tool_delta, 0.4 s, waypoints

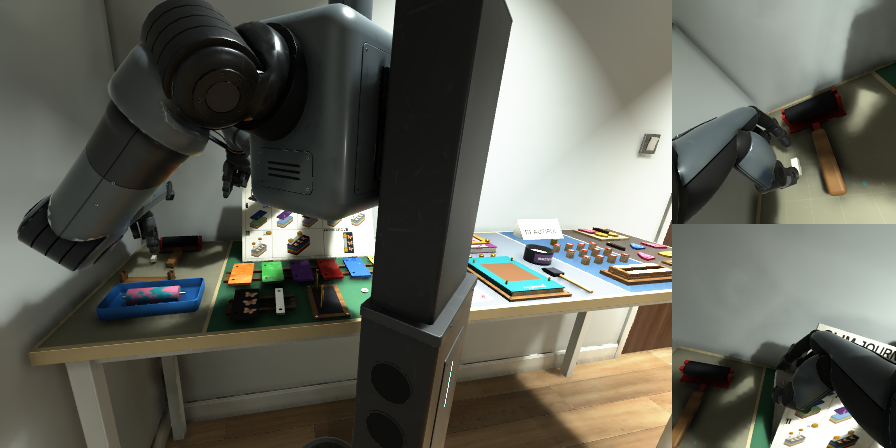R -313 187 902, -28 96 -5, 4 6 100, 10, tips 17 28 123, 25 65 124, 6 45 63, -14 43 56. L -513 333 818, 10 100 2, 51 -3 -86, 18, tips 17 -22 123, 26 -70 124, 6 -43 74, -13 -40 66. Base. Camera 389, 1 29 96, 100 -4 0

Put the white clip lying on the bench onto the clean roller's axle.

R500501500500500500490t502510498i499490497m500500501r500500500 L494504508499500500504t500502501i500497501m500500501r500500501 B500500499
